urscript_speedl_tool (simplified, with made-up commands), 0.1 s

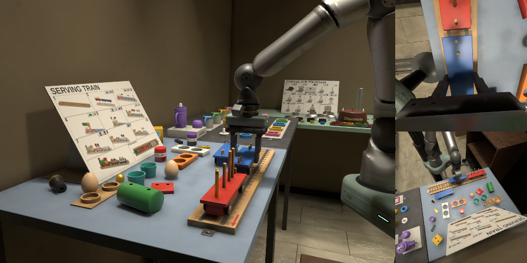R 139 249 847, 0 100 0, -94 0 35, 55. Camera 318, 0 20 98, 100 -1 0

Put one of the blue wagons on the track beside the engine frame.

speedl(in_tool([0.000, 0.000, 0.019, 0.00, 0.00, 0.09]), a=5)
rq_move(148)
